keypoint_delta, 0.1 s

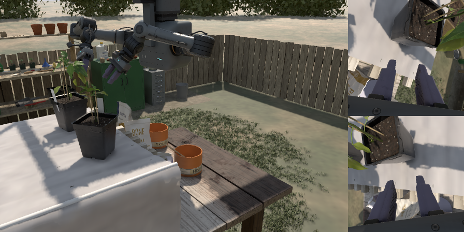R -490 364 1591, -6 80 -60, -66 42 62, 34. L -320 362 1434, -65 76 -5, -63 -49 60, 34. Base. Camera 1839, 0 36 93, 100 0 0

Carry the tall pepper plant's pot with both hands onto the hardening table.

done
